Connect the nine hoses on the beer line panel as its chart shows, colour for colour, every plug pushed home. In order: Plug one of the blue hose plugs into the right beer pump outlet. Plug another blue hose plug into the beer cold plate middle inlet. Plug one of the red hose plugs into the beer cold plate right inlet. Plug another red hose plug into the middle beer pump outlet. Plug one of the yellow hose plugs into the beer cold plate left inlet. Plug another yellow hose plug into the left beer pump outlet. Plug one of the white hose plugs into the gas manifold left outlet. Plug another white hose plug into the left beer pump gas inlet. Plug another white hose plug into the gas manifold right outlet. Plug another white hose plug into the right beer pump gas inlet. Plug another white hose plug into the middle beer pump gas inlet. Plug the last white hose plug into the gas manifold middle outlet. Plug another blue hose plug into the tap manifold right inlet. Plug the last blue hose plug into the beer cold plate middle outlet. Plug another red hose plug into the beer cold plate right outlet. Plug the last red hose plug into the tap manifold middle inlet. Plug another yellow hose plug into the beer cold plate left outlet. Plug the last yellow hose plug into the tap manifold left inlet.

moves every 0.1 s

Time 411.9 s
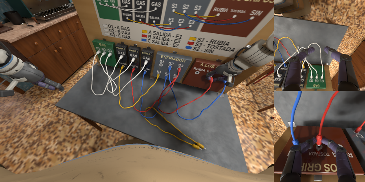C555 R609600345511593535405499532011t500485646i500513646e629526275 L409583313504598521401500517027t500522646i500478646e368510262 E500554

R501497509492500502500
R501499506
R502500503
R501499501
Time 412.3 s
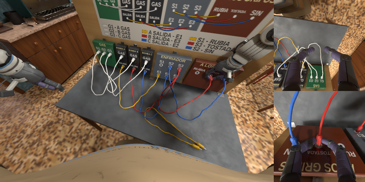C555 R610600347510595530405500532011t500485646i500513646e626524279 L409583313504598521401500517027t500522646i500478646e368510262 E500554

R501499501
hold
Rt500515493i500480490
R500498500t500518492i500476488
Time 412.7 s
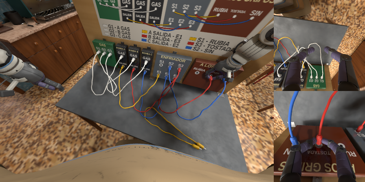C555 R610600348510595530405500532010t500486645i500513646e625524280 L409583313504598521401500517027t500522646i500478646e368510262 E500554

Rt500521490i500472485
Rt500523488i500468482
Rt500526486i500465478
Rt500528483i500461474
R500499501t500528484
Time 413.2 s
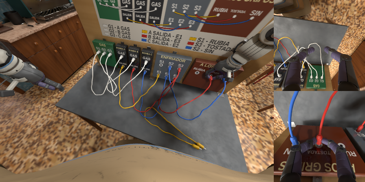C555 R610600348510595530405500532009t500487645i500512646e625524280 L409583313504598521401500517027t500522646i500478646e368510262 E500554

R501499503
R501498505t500527484
R502498506
R502498507
